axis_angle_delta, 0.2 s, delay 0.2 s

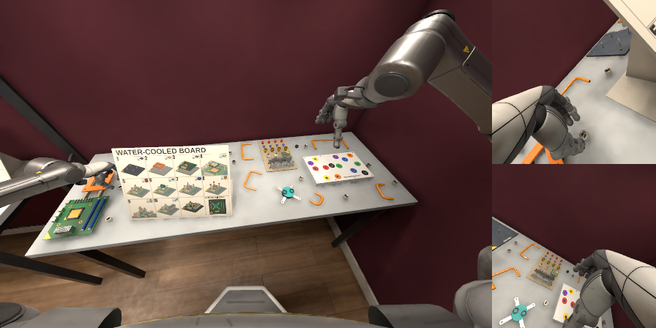R 547 -252 1161, 0 0 -100, 100 0 0, 104, tips 9 -10 133, 25 112 135, 7 113 135, -11 113 131. L 584 589 856, 0 0 -100, -97 25 0, 31, tips 15 -27 134, 25 -74 135, 7 -74 135, -10 -44 72. Base. Camera 134 1 1461, 68 -1 -73, -1 -100 0

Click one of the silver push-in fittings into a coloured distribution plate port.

right position: 0.1 0.0 0.0
left position: -0.1 0.1 -1.8; gripper: 3.1; thumb: 0.0 -0.1 0.0; index: 0.0 0.0 0.0; middle: 0.1 0.0 0.0; ring: 0.0 0.0 0.0
base: 0.0 0.0 0.0
